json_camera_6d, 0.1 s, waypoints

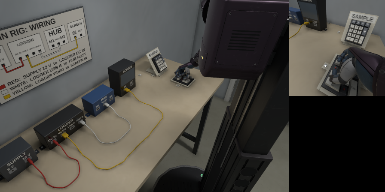R 227 -104 1245, -21 97 15, -82 -26 51, 15, tips 14 20 90, 15 58 89, 5 37 62, -8 34 55, -18 33 50. Base. Camera 730, 0 -78 -63
{"arm": {"position": [0.227, -0.104, 1.245], "rotation": [-0.531, 0.017, -0.847, -0.821, -0.258, 0.509], "gripper": 0.015, "thumb": [0.014, 0.020, 0.090], "index": [0.015, 0.058, 0.089], "middle": [0.005, 0.037, 0.062], "ring": [-0.008, 0.034, 0.055], "little": [-0.018, 0.033, 0.050]}, "base": [0.000, 0.000, 0.000]}

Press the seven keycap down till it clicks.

{"arm": {"position": [0.230, -0.093, 1.247], "rotation": [-0.533, 0.018, -0.846, -0.822, -0.246, 0.513], "gripper": 0.016, "thumb": [0.014, 0.020, 0.090], "index": [0.013, 0.060, 0.094], "middle": [0.005, 0.036, 0.062], "ring": [-0.008, 0.034, 0.055], "little": [-0.017, 0.033, 0.049]}, "base": [0.000, 0.000, 0.000]}
